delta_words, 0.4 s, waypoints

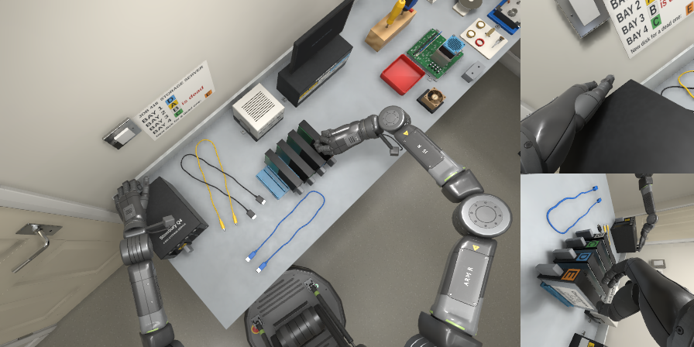R 211 918 325, -41 80 44, -73 0 -68, 34, tips 15 22 124, 24 71 125, 6 71 126, -10 40 66, -21 39 59. L -364 961 144, -4 94 34, 50 31 -81, 0, tips 65 -96 80, 23 -80 105, 5 -84 111, -13 -78 106, -32 -68 91. Base. Camera 1069, 0 97 23, 100 0 0

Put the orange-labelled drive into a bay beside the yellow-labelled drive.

R left 9 down 34 away 13 tipnear 3 tipleft 2t500500500i500500500m500500500r500500500l500500500 L right 0 tipaway 0t500500500i500500500m500501500r500501500l500500499
